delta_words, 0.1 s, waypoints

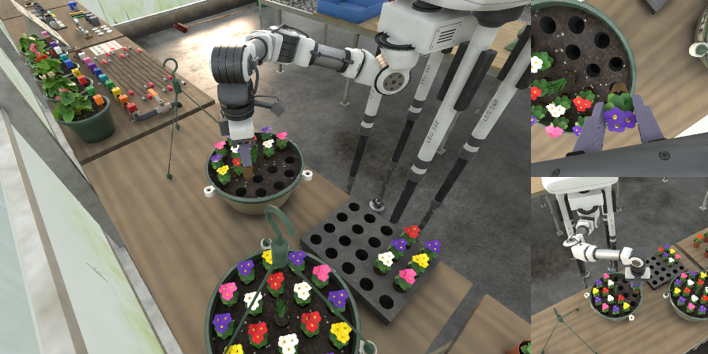R -70 451 495, 1 100 1, 14 1 -99, 33. Base. Camera 1557, -4 73 68, 100 5 0

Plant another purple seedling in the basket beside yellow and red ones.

R left 24 down 4 away 8 tipaway 0 close 1 B499500500
